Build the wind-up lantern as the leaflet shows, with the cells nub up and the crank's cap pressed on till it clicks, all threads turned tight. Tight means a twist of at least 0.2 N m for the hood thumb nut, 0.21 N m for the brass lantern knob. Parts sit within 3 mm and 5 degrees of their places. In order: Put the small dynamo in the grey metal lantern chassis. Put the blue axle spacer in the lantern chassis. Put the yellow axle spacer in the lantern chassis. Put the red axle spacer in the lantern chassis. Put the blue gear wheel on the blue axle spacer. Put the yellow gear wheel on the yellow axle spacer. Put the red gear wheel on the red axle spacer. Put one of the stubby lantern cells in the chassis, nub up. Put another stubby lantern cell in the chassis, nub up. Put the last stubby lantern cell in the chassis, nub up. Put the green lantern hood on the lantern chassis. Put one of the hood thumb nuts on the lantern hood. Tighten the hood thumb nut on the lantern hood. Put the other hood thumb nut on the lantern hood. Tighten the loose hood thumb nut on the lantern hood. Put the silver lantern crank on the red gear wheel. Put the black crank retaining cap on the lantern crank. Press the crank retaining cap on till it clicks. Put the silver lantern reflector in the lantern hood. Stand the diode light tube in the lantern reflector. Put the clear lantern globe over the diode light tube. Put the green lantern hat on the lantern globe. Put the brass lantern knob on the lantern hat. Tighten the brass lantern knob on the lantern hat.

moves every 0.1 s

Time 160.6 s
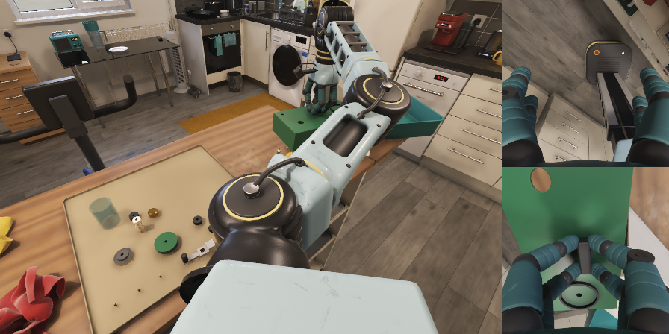C541 R550583409500600500466500594007t518486630i519510630m481512630r481489631e548547335 L423572178500600500512500599112t519566631i519434631m481434631r481566631e453538111 E417541

R499478500
hold
hold
hold
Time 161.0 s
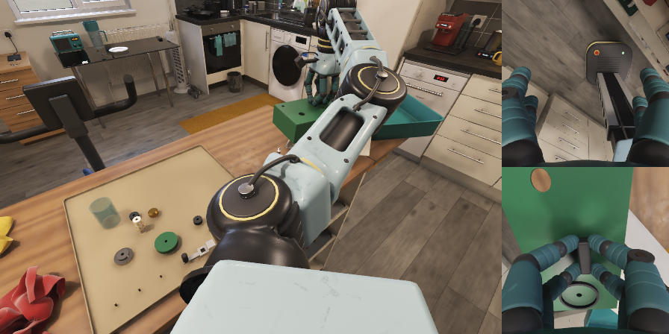C541 R549577409500600500466500594007t518486630i519510630m481512630r481489631e546544336 L423572179500600500512500599112t519566631i519434631m481434631r481566631e453538111 E417541

R500498498
hold
hold
R500509498500503500500
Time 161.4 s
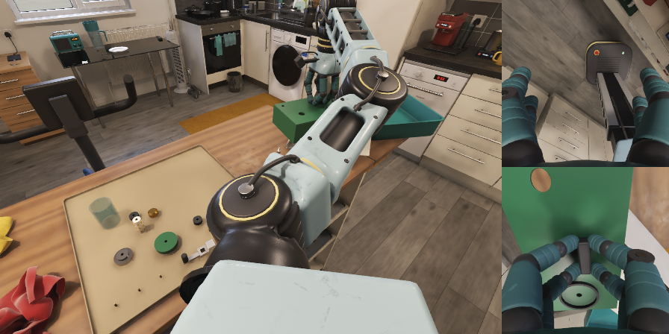C541 R549577409500600500466500594007t518486630i519510630m481512630r481489631e546544336 L423572178500600500512500599112t519566631i519434631m481434631r481566631e453538111 E417541

R501521499500505500500
R501530499500506500500
R501533499
R501531498
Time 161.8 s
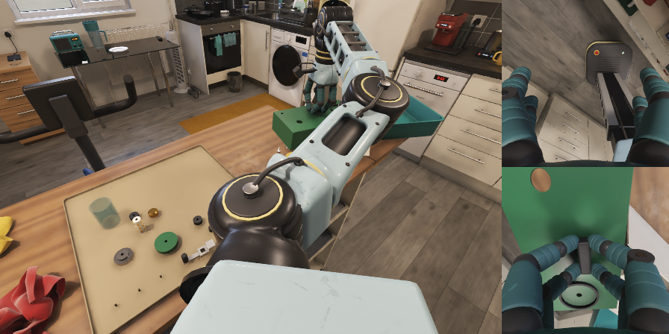C541 R550586409500600500471500596007t518486630i519510630m481512630r481489631e548548335 L423572178500600500512500599112t519566631i519434631m481434631r481566631e453538111 E417541

R500527498500501500500
R500517498
R500508498
hold
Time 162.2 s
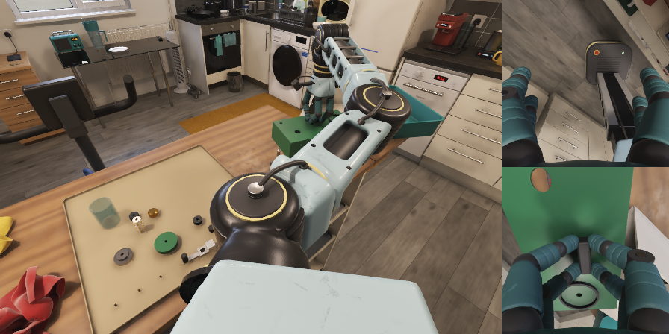C541 R550593409500600500472500596007t518486630i519510630m481512630r481489631e549552334 L423572178500600500512500599112t519566631i519434631m481434631r481566631e453538111 E417541

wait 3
R500499499
R500500499
R500501500
R500503499
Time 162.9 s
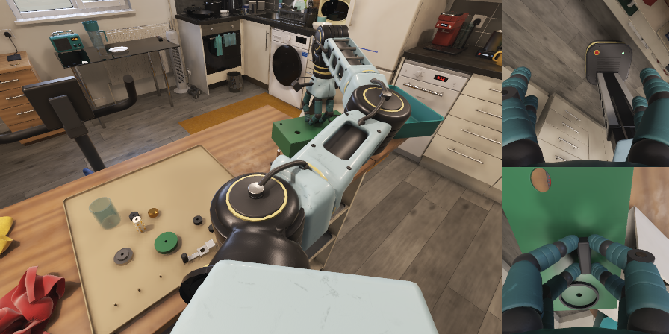C541 R550593409500600500472500596007t518486630i519510630m481512630r481489631e549552334 L423572178500600500512500599112t519566631i519434631m481434631r481566631e453538111 E417541

R500504499i499466477m499463474
R500505498
R500505499
R500505499
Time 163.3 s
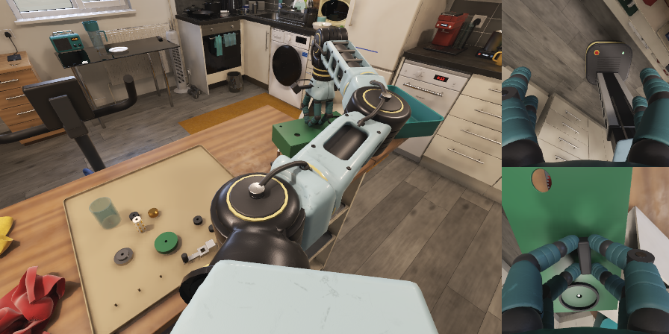C541 R550595409500600500472500596007t518486630i519510631m481512630r481489630e550552334 L423572178500600500512500599112t519566631i519434631m481434631r481566631e453538111 E417541

R500499499500500500500
hold
hold
hold
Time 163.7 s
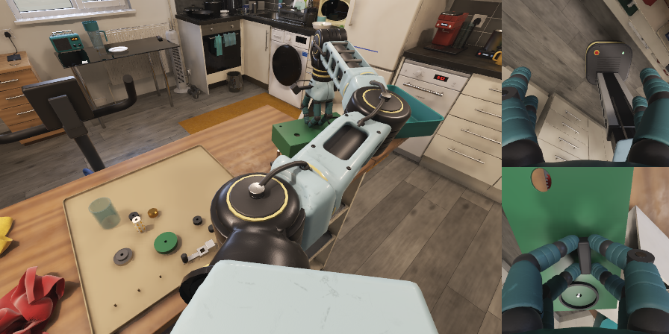C541 R550595409501600500472500596007t518486630i519510631m481512630r481489630e549552334 L423572178500600500512500599112t519566631i519434631m481434631r481566631e453538111 E417541

hold
hold
hold
R500496499
R500494499
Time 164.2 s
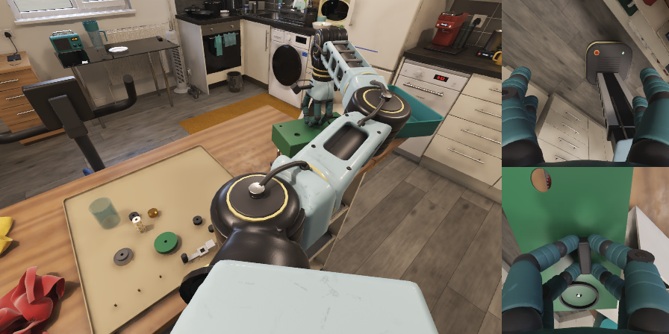C541 R550595409500600500472500596007t518486630i519510631m481512630r481489630e549552334 L423572178500600500512500599112t519566631i519434631m481434631r481566631e453538111 E417541

hold
hold
R500498498
hold
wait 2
